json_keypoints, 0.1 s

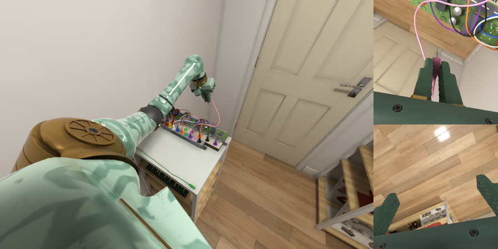R 294 -398 420, 0 0 -100, 0 100 0, 110. L 580 473 239, 42 -9 -90, -36 90 -26, 10. Base. Head 50 42. Camera 95 65 621, 48 57 -67, 77 -64 0
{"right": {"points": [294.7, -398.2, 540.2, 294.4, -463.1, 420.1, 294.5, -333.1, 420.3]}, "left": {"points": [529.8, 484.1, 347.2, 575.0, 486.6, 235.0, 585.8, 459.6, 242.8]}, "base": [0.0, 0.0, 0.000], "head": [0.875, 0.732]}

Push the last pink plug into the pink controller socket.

{"right": {"points": [294.0, -398.3, 540.5, 293.7, -463.2, 420.4, 293.8, -333.2, 420.5]}, "left": {"points": [471.1, 457.6, 301.0, 528.2, 469.7, 195.6, 534.4, 451.0, 198.8]}, "base": [0.1, 0.0, 0.000]}
